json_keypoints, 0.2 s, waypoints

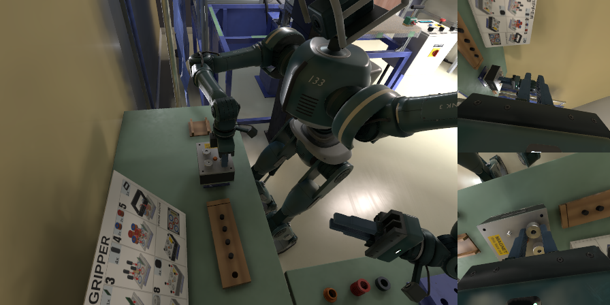R 394 33 130, -1 1 -100, 27 96 1, 28. L 314 407 302, 74 -67 0, -1 -1 100, 13. Base. Camera 620 505 728, -31 -61 -73, -91 41 4
{"right": {"points": [395.5, 31.8, 249.8, 388.1, 9.8, 129.6, 400.9, 56.2, 130.0]}, "left": {"points": [225.4, 487.8, 301.8, 314.0, 406.8, 318.0, 314.3, 407.3, 285.2]}, "base": [0.0, 0.0, 0.000]}

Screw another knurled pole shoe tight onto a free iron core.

{"right": {"points": [395.3, 33.1, 249.9, 387.7, 26.2, 129.9, 401.4, 41.1, 129.9]}, "left": {"points": [226.2, 489.2, 300.9, 313.9, 407.1, 317.2, 314.2, 407.5, 284.3]}, "base": [-0.3, -0.2, 0.000]}
